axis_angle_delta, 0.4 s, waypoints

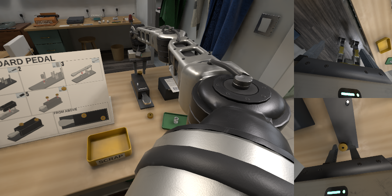R 444 -645 76, 0 0 -100, 74 68 0, 35. L 367 168 315, 0 0 -100, 0 -100 0, 110. Base. Head -61 40. Camera 81 -74 452, 37 -67 -64, -87 -49 0

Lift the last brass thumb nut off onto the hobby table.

right rotation: 0.00 0.00 -1.00 49.9
left position: 0.0 0.0 0.0
base: 0.0 0.0 0.0
